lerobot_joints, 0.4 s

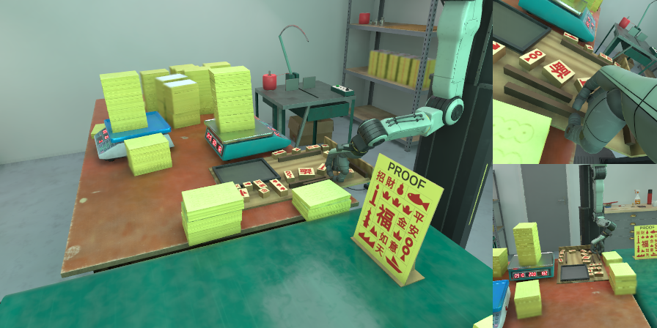R joints 5 -12 106 -38 -95 105, 385 -159 811, 15 -5 -99, -34 -94 0, 0, tips 23 42 128, 25 67 131, 8 52 77, -14 50 69. Torso joints 739. Base. Camera 1250 615 1439, -48 -76 -44, -84 55 -4
{"j1.pos": 4.7, "j2.pos": -11.9, "j3.pos": 106.0, "j4.pos": -38.1, "j5.pos": -95.2, "j6.pos": 104.7, "grip.pos": 0, "thumb_x.pos": 22.5, "thumb_y.pos": 41.9, "thumb_z.pos": 128.1, "index_x.pos": 25.4, "index_y.pos": 67.5, "index_z.pos": 130.7, "middle_x.pos": 8.2, "middle_y.pos": 52.3, "middle_z.pos": 76.7, "ring_x.pos": -13.5, "ring_y.pos": 50.0, "ring_z.pos": 68.8, "t1.pos": 739.4, "forward.pos": 0.0, "left.pos": 0.0, "turn_left.pos": 0.0}

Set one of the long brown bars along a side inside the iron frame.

{"j1.pos": 12.8, "j2.pos": -10.0, "j3.pos": 108.9, "j4.pos": -41.6, "j5.pos": -92.3, "j6.pos": 91.2, "grip.pos": 0, "thumb_x.pos": 23.5, "thumb_y.pos": 50.0, "thumb_z.pos": 124.8, "index_x.pos": 26.6, "index_y.pos": 59.0, "index_z.pos": 126.2, "middle_x.pos": 8.2, "middle_y.pos": 54.3, "middle_z.pos": 75.7, "ring_x.pos": -13.5, "ring_y.pos": 52.0, "ring_z.pos": 67.8, "t1.pos": 739.4, "forward.pos": 0.1, "left.pos": 0.0, "turn_left.pos": 0.0}
